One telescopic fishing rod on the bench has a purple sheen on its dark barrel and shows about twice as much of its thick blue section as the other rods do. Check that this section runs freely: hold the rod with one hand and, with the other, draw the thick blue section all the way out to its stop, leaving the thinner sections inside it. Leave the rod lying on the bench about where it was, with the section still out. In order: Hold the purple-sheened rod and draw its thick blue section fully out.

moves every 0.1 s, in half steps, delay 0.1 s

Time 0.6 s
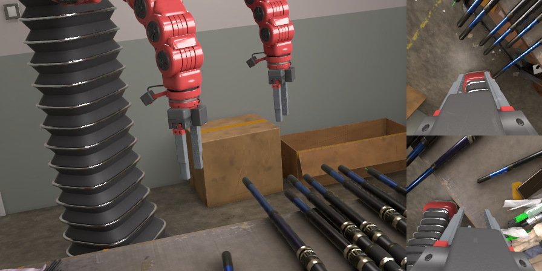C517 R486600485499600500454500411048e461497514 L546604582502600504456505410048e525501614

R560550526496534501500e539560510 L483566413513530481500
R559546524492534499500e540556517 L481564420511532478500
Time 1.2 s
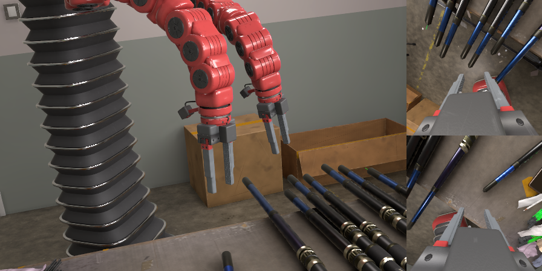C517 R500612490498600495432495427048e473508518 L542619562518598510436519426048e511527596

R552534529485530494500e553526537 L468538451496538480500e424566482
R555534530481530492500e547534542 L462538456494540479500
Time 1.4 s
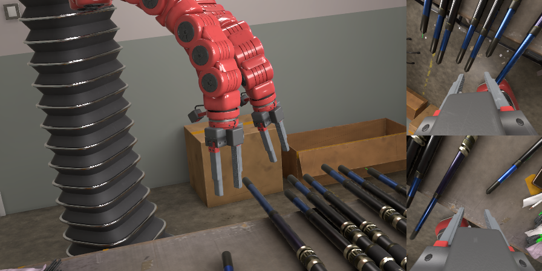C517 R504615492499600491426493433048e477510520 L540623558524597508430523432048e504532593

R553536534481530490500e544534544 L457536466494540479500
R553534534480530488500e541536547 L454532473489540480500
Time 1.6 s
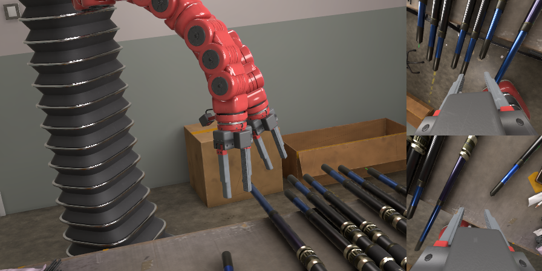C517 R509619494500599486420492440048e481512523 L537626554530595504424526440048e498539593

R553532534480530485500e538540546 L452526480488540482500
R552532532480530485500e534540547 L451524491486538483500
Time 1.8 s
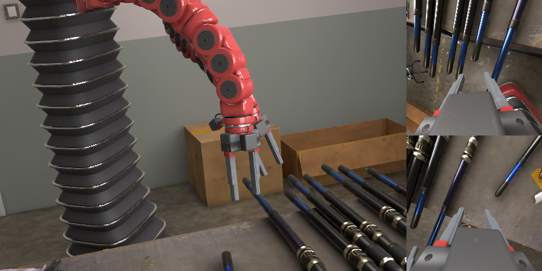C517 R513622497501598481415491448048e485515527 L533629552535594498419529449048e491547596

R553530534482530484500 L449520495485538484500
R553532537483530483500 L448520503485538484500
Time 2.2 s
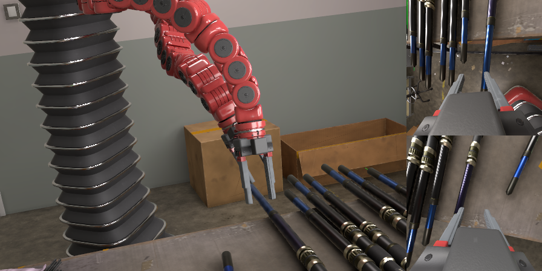C517 R522628502506595471407494464048e490521535 L525633551541589482412533465048e477561607

R544524531486522480500 L456508513484532487500
R534520526490518485500 L465504511487524490500
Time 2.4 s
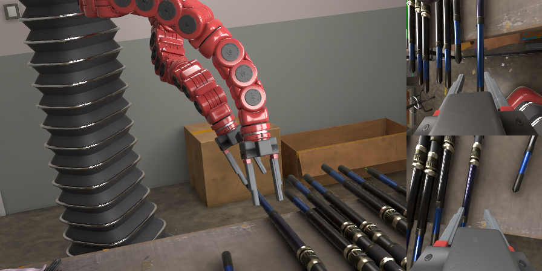C517 R526630505509594466404498471048e492525539 L521634552542587474411535472048e471567613

R522512518493512488500 L472504510489518493500
R513506510495508494500 L483500504
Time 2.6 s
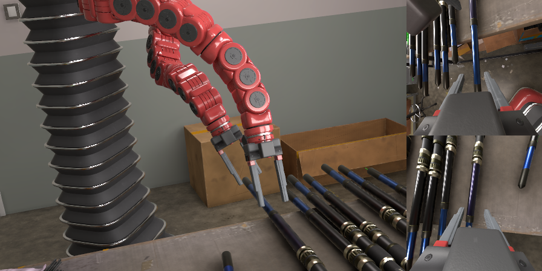C517 R529632507511592463403501476048e492529542 L519635553543585468410537477048e467570618

R507502505496504495500
hold
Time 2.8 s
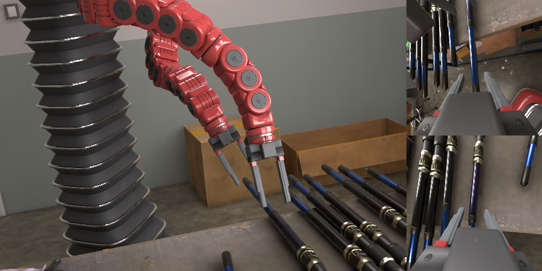C517 R530633508512592461403503478048e491531543 L517635554542584465410537479048e465572621

hold
L501496502
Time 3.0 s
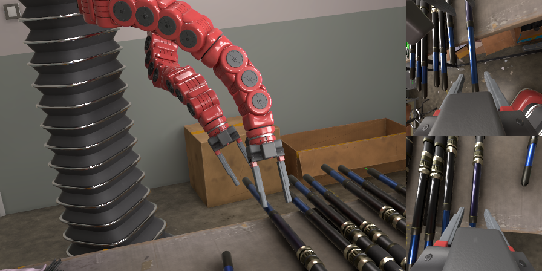C517 R531633508512591461402503478048e491532543 L517635553542583465410537479048e464572622

hold
hold
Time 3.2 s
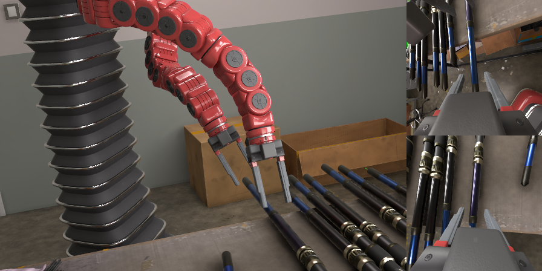C517 R531633508512591461402504478048e491532543 L517635553542583465410537479048e464572622

R500496503
R498494504 L498494504
hold
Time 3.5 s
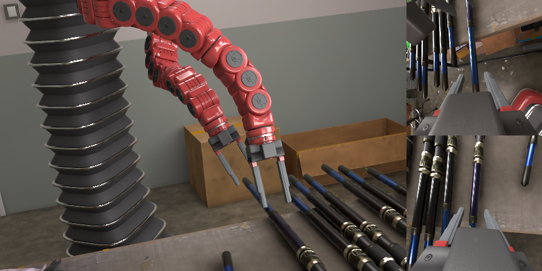C517 R531633508512591461403504478048e491532543 L517635553542583465410537479048e465572622

R498494504
hold
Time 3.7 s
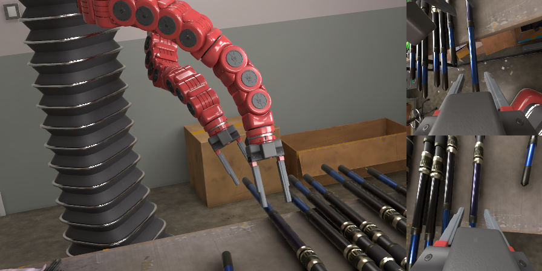C517 R530633508512591461403503478048e491532544 L517635554542583465410537479048e464572622

hold
hold
R503512495 L508512494
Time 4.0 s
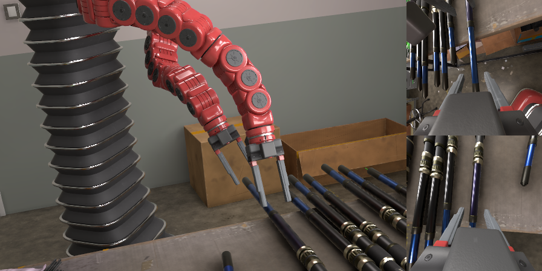C517 R530633508512591461403503478048e491532544 L517635554542583465410537479048e464572622

R506528485 L517530483
R507548477 L527548476
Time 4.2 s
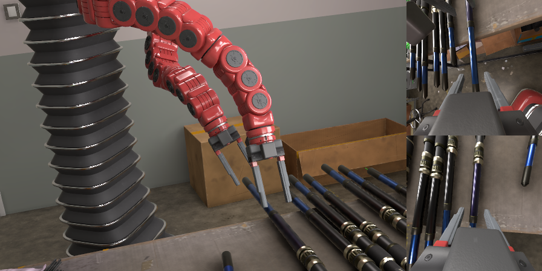C517 R531634508512591461403504478048e491532543 L518636553543583465410537479048e465572622

R507560474501500502500 L530560473500502500500
R505554475 L526554479
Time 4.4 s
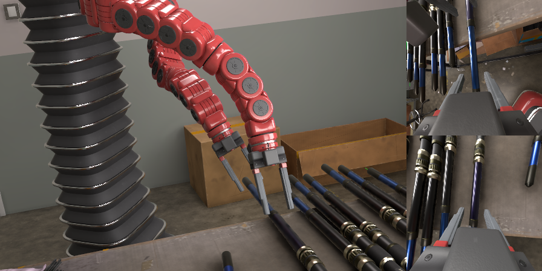C517 R532638506512591461403504478048e491537543 L520640550543583465410538479048e468572619

R500544482500500500500 L523540484
R498524488 L511524494
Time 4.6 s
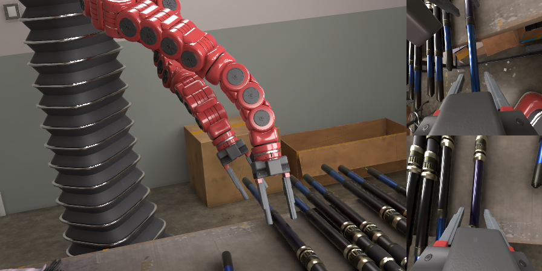C517 R533643503511592462402503478048e492543543 L523645548543583465410538480048e473572616

hold
R496500501
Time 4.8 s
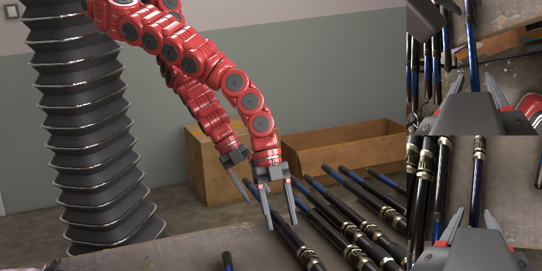C517 R533645502512592462402503478048e492547544 L524647547543583464410538480048e475572615

R497498503
hold
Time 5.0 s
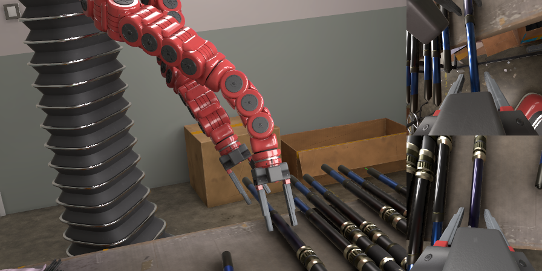C517 R532645502512592462402504478048e491548544 L524647547543583464410538480048e475571615

hold
hold
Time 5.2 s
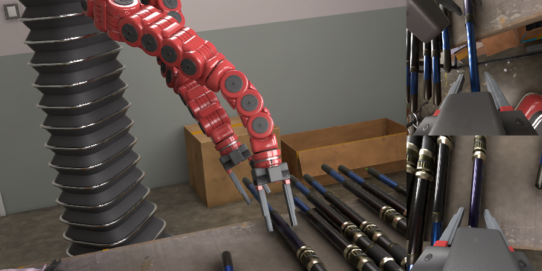C517 R532646502512592462403504478048e491548544 L524647547542583464410537480048e476572615

hold
L497498500
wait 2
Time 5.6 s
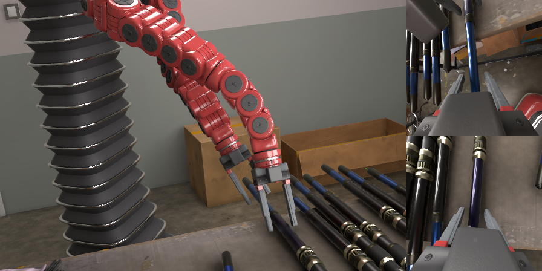C517 R532646502512592462403504478048e491548544 L524647547542583464410537480048e476571615

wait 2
R498496504500500500460 L500498503500500500460
R498496504500500500460 L500498503500500500460
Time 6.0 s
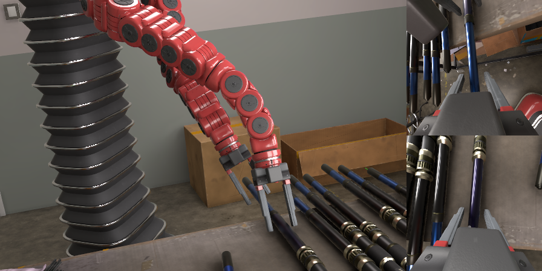C517 R532646502512592462402504478048e491548544 L523647547542583464410537480048e476571614

R498496504500500500460 L500498503500500500460
R497496503500500500460 L498498501500500500460
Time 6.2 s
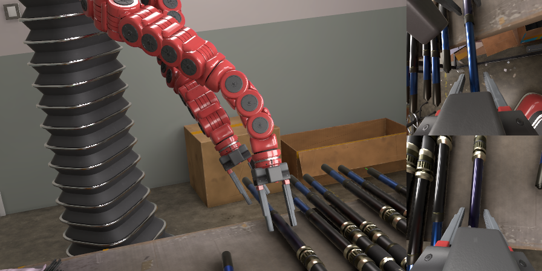C517 R532646502512592462402504478038e491548544 L523647547542583464409537480037e476571614

R497496503500500500469 L498498501500500500471
hold
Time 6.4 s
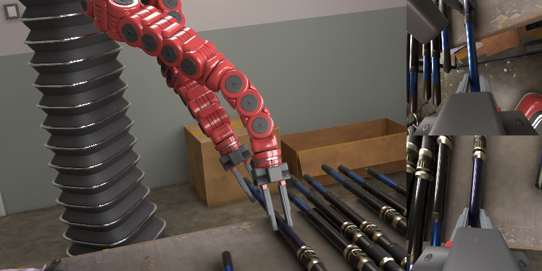C517 R532646502512592462403503478026e491548544 L524647547542583464410538480022e476571614

hold
hold
hold
R500494503
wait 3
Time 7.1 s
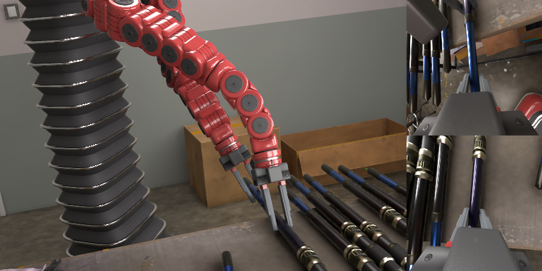C517 R532646502512592462403503478026e491548544 L524647547543583464410538480022e476571614

L494498518
L491498536
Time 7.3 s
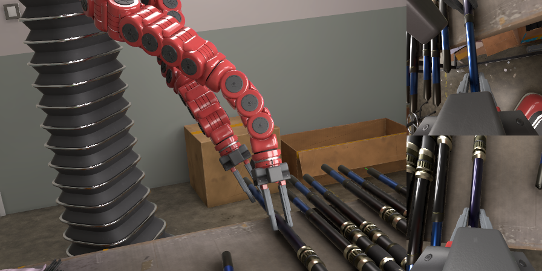C517 R533646502512592462403503478026e492548544 L524647547543583465410538480022e476571614

L486498558
L482496576
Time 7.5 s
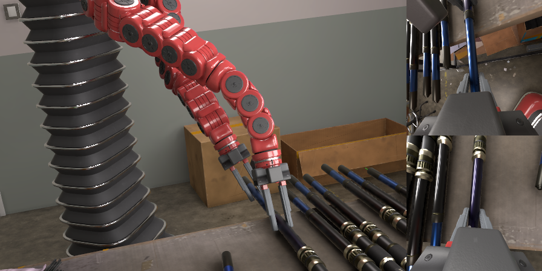C517 R533646502512591461403503478026e492548545 L523647551543583464410538479022e474573617

L478498593
L475498606
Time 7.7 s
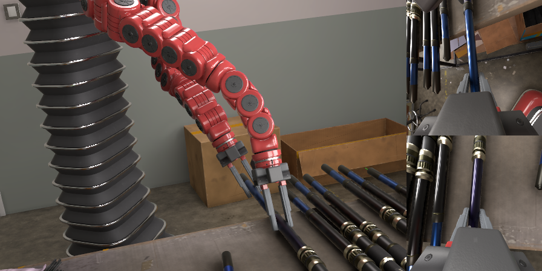C517 R533646502512591461403503478026e491549545 L521647557543583464410537479022e470576622

L474498614
L474498617
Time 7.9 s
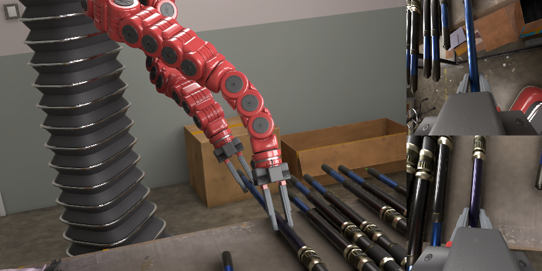C517 R533646502512591460403503478026e491549545 L519647566542583464410537479022e465579630

L474498617
R497496505503500500500 L475498618
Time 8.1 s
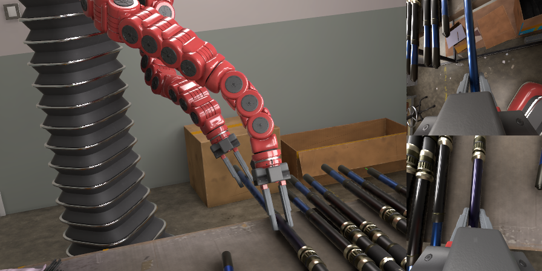C517 R533646502512591460403503478026e491549545 L517647576542583464410537479022e461581639

L475500618
R495496504 L474500617
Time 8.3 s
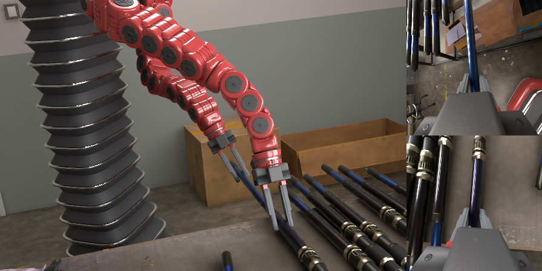C517 R533646502512591460403504478026e491549545 L515647585542583463409537479022e456583647

L474498617
L474498617
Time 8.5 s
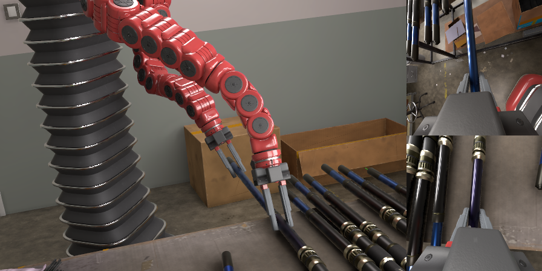C517 R533646502512591460402504478026e491549545 L513647595542583463409537479022e453584656

L478498606
L479500595
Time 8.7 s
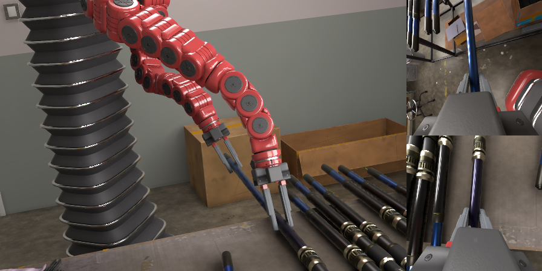C517 R533646502512591460403504478026e491549545 L510647604542583463409537480022e450584665

L485500574
L489500553
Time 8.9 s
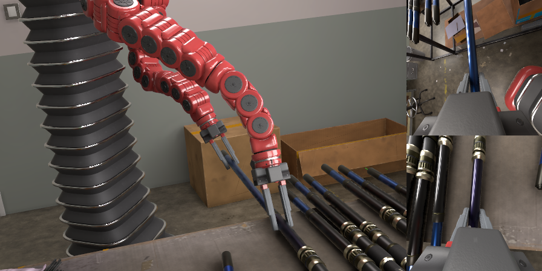C517 R533646502512591460403504478026e491549545 L509647612542583463409537480022e447584673

L494498531
hold
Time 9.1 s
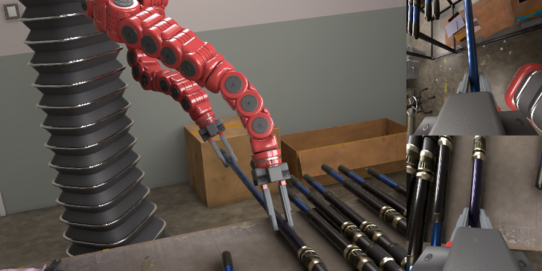C517 R533646502512591460402504478026e491549545 L508647616542583463409537480022e446583677

hold
hold
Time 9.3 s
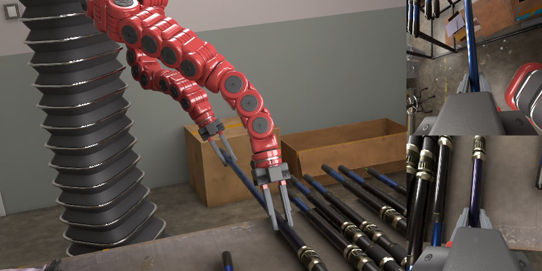C517 R533646502512591460403504478026e491549545 L508647617542583463409537480022e445583679

hold
L499500506
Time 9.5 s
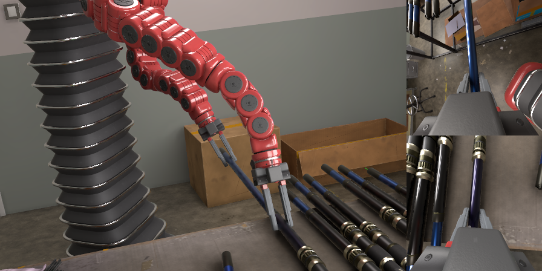C517 R533646502512591461403504478026e491549545 L508647617542583463409537480022e445583679

L498500510
L496500514
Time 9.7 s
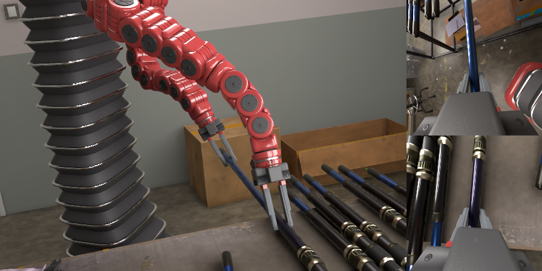C517 R533646502512591461403503478026e491549545 L508647617542583463409537480022e445583679

L497498515
L497498515
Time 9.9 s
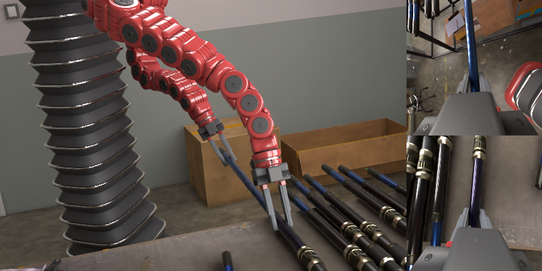C517 R533646502512591461403503478026e491549545 L507647618542583463410537480022e445583680

L497498515
L494500518
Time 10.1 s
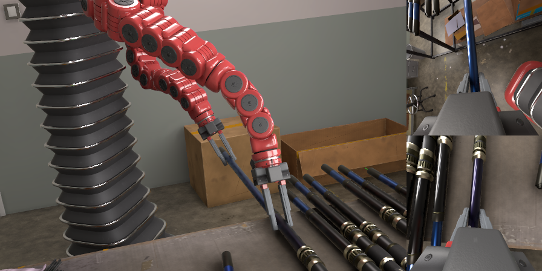C517 R533646502512591461403503478026e491549545 L507647619542583463409537480022e445583681

L495500519
L494500521
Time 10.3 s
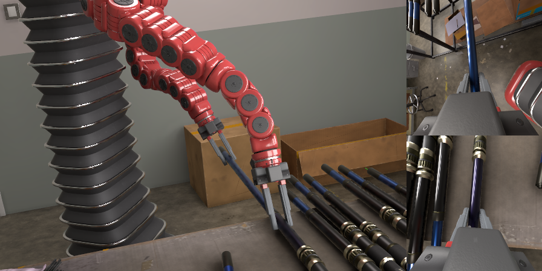C517 R533646503512592461403503478026e491549545 L507647620543583464410538480022e445583681

L492500522
L492500525
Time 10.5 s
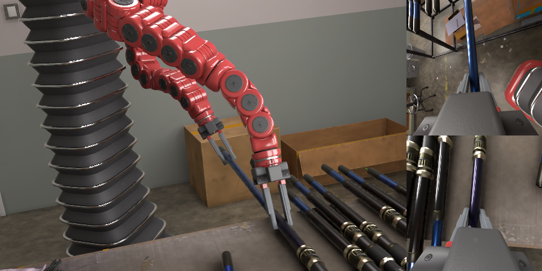C517 R533646503512592462403503478026e492548545 L507647621543583463410538480022e445582682

L490500526
L490500526
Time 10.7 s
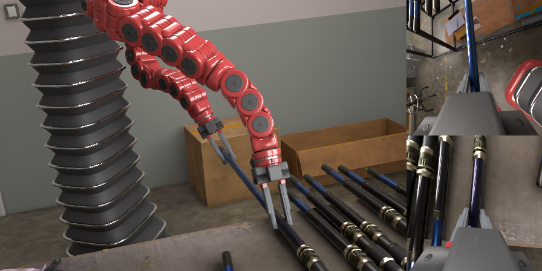C517 R533646503512592462403503478026e492548545 L507647622543583463410538480022e445582683

L490502529
R498498501500500500500 L498498501500500500500
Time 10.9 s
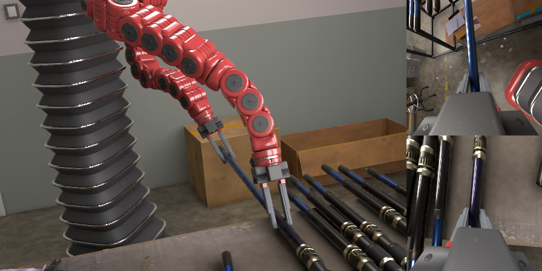C517 R533646504512592462403503478026e492548545 L507647622543583463410538480022e444582684

L499500498
hold
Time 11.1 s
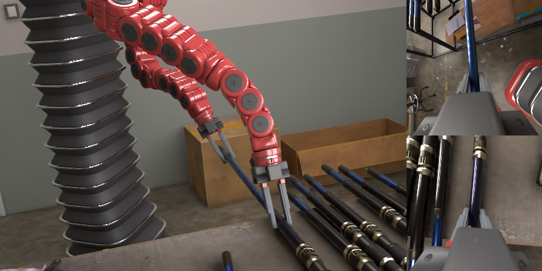C517 R532646504512592463403503478026e492548545 L507647622542583463410538480022e445582684

hold
hold
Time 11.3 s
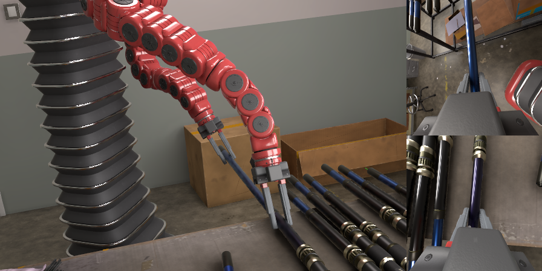C517 R533646504512592462403503478026e492548545 L507647622543583463410538480022e445582684

hold
R498496501500500500525 L497500503503500500536
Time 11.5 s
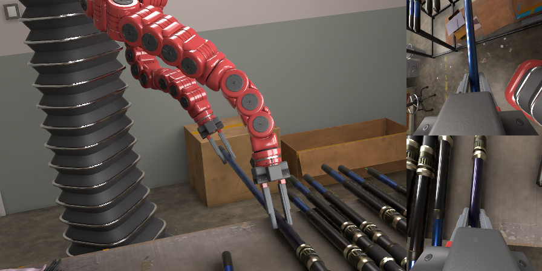C517 R533646504512592462403503478025e492548545 L507647622543583463410538480022e444582684

L496500501
hold
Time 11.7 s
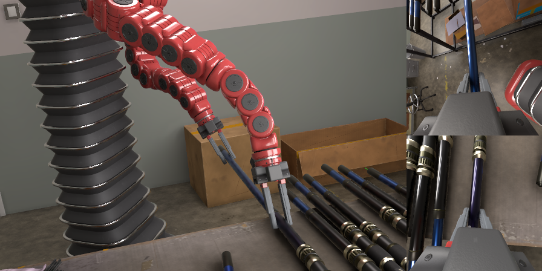C517 R533646504512592462403503478025e492548545 L507647622543583463410538480026e444582684

hold
hold
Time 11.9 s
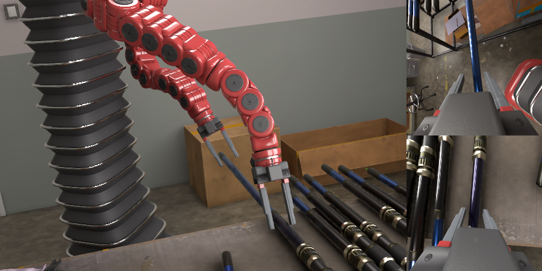C517 R533645504512592462403503478048e492548545 L507647622543583464410538480055e444582683

hold
L498498501500498500500
R498486507 L494488505
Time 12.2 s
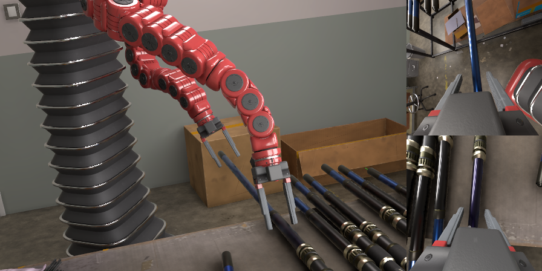C517 R533645504512592462403503478050e492548545 L507647622543583464410538480058e444582683

R496472514 L488476510
R495450522 L479454509
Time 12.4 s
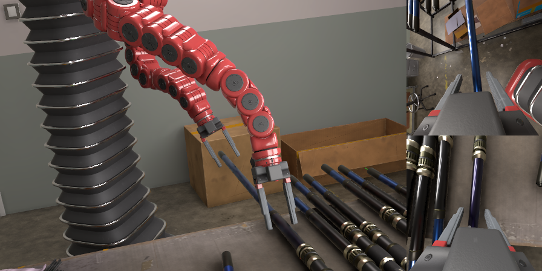C517 R533645504512592462403503478050e492547545 L507647622543583464410538480058e444582683

R490430529 L473434504
R487420531 L474420490
